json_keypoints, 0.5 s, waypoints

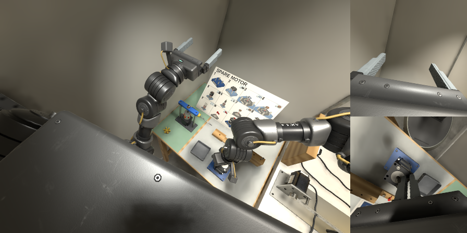R 338 -102 116, 0 0 -100, -57 82 0, 8. L 544 137 522, 93 -30 20, -32 -95 7, 110. Base. Camera 113 30 770, 48 24 -85, 44 -90 0
{"right": {"points": [338.2, -101.3, 235.6, 346.3, -113.0, 115.6, 330.5, -90.1, 115.5]}, "left": {"points": [432.4, 173.0, 497.5, 523.8, 76.0, 526.7, 564.9, 199.0, 517.2]}, "base": [0.0, 0.0, 0.000]}

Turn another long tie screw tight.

{"right": {"points": [338.1, -100.9, 236.1, 349.2, -119.4, 116.1, 327.2, -82.7, 116.0]}, "left": {"points": [432.0, 173.4, 497.3, 523.4, 76.3, 526.5, 564.5, 199.3, 517.1]}}
